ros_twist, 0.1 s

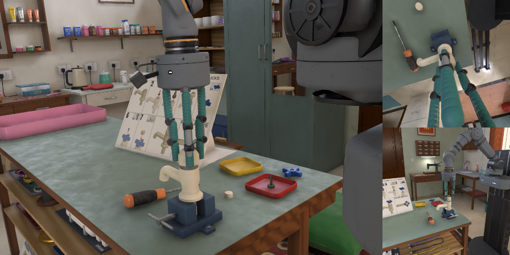R 530 24 149, -1 0 -100, -91 -41 1, 40. Base. Camera 24 435 365, 75 -62 -24, -65 -76 -6

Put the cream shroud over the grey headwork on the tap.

twist: {linear: {x: 0.001, y: -0.001, z: -0.024}, angular: {x: 0.00, y: 0.00, z: 0.00}}
gripper: {position: 0.034}
cmd_vel: {linear: {x: 0.000, y: 0.000}, angular: {z: 0.00}}
